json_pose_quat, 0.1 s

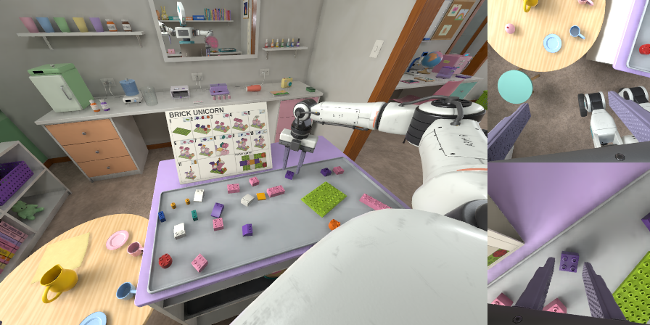R 434 -530 54, 0 0 -100, -91 -42 0, 46. L 351 266 231, 0 0 -100, 0 -100 0, 128. Base. Head -37 40. Camera 138 -51 530, 61 -46 -65, -60 -80 0
{"right": {"position": [0.434, -0.530, 0.054], "rotation": [0.002, 0.841, -0.540, 0.000], "gripper": 0.046}, "left": {"position": [0.351, 0.266, 0.231], "rotation": [0.000, -1.000, 0.000, 0.000], "gripper": 0.128}, "base": [0.000, 0.000, 0.000], "head": [-0.648, 0.702]}

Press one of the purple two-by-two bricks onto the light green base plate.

{"right": {"position": [0.433, -0.530, 0.053], "rotation": [0.002, 0.841, -0.541, 0.000]}, "head": [-0.646, 0.702]}
